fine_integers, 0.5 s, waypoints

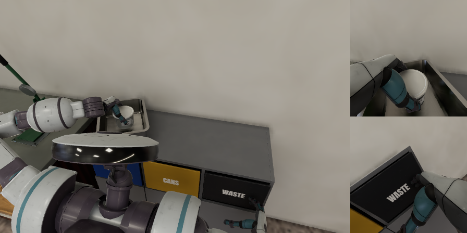R 429 -396 761, 54 71 -45, 79 -61 -1, 119, tips 21 -28 144, 30 144 145, 6 144 146. L 691 275 1004, 37 -28 -89, -82 -54 -17, 103, tips 26 1 153, 27 -129 153, 5 -116 155. Camera -163 -262 1721, 77 21 -61, 26 -97 -1
42894,-39623,76140,-20974,-10175,-12871,11900,2118,-2804,14384,2992,14398,14479,553,14394,14607,69055,27507,100368,26009,-14658,7246,10344,2566,130,15333,2735,-12935,15288,473,-11573,15539

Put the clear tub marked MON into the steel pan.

42932,-39628,76138,-20971,-10176,-12878,11900,2126,-2735,14369,3000,14399,14481,556,14373,14606,68996,27602,97924,26021,-14635,7242,8884,2607,-716,15409,2656,-12493,15413,539,-10950,15451
